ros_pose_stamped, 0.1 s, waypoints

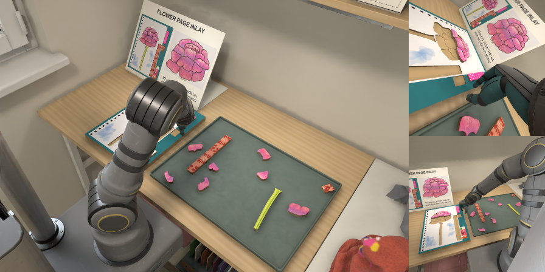R 450 152 50, 1 1 -100, 83 56 2, 10, tips 12 23 105, 13 55 106, 5 37 63. Base. Camera -141 -419 845, 55 44 -71, 64 -77 1
pose: {position: {x: 0.4505, y: 0.1520, z: 0.0502}, orientation: {x: 0.469, y: 0.883, z: 0.007, w: 0.004}}
gripper: {position: 0.0102}
thumb: {thumb_x: 0.0125, thumb_y: 0.0235, thumb_z: 0.1047}
index: {index_x: 0.0127, index_y: 0.0555, index_z: 0.1056}
middle: {middle_x: 0.0051, middle_y: 0.0370, middle_z: 0.0627}
base: {forward: 0.0000, left: 0.0000, turn_left: 0.000}

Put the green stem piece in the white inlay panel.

pose: {position: {x: 0.4365, y: 0.0447, z: 0.0540}, orientation: {x: 0.323, y: 0.946, z: 0.015, w: 0.005}}
gripper: {position: 0.0100}
index: {index_x: 0.0126, index_y: 0.0553, index_z: 0.1056}
middle: {middle_x: 0.0051, middle_y: 0.0371, middle_z: 0.0629}
base: {forward: 0.0005, left: -0.0005, turn_left: 0.000}
